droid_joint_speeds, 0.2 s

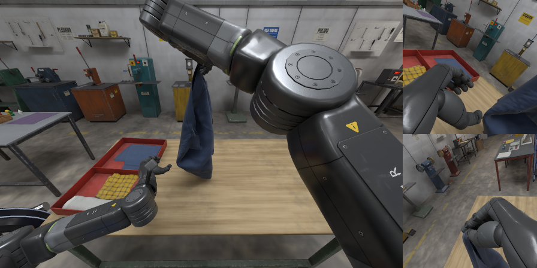R joints 125 -13 -95 35 58 -99 140, 633 -1 1451, 81 9 -58, 9 -100 -3, 0, tips 13 47 123, 22 51 126, 3 50 127, -13 47 122, -28 49 109. L joints 44 44 -64 132 -13 -92 146, 487 157 1096, 80 -43 -43, -51 -86 -9, 47, tips 15 -16 124, 21 -78 125, 4 -77 125, -12 -78 122, -28 -80 109. Torso joints 383. Base. Camera 82 2 1497, 84 -1 -54, -1 -100 0

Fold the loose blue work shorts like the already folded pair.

[-0.02, -0.16, 0.03, -0.34, 0.00, 0.01, 0.02, 1.00, 0.000, 0.000, 0.000, 0.000, 0.000, 0.000, 0.000, 0.000, 0.000, 0.000, 0.000, 0.000, 0.000, 0.000, 0.000, -0.11, -0.17, 0.11, -0.02, 0.03, -0.22, 0.23, 0.51, 0.000, 0.000, 0.000, 0.000, 0.000, 0.000, 0.000, 0.000, 0.000, 0.000, 0.000, 0.000, 0.000, 0.000, 0.000, -0.001, 0.000, 0.000, 0.00]
